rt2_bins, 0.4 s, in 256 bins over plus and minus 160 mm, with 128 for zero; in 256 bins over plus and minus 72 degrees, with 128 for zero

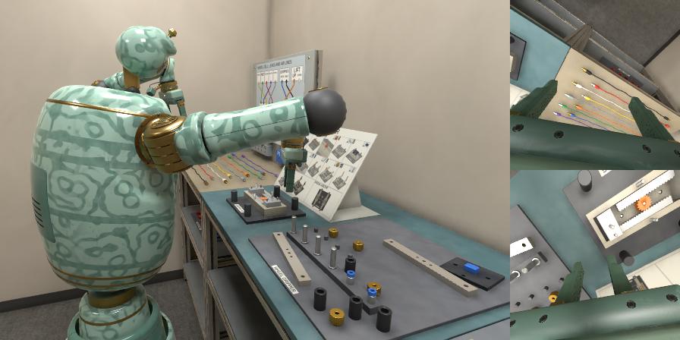R 467 -224 113, -2 6 -100, 62 79 3, 37. L 379 299 273, 21 0 -98, 0 100 -1, 110. Base. Camera -214 -864 388, 63 74 -24, 76 -65 0

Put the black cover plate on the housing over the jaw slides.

0 134 89 125 132 131 100 170 128 128 128 128 128 128 0 128 128 128
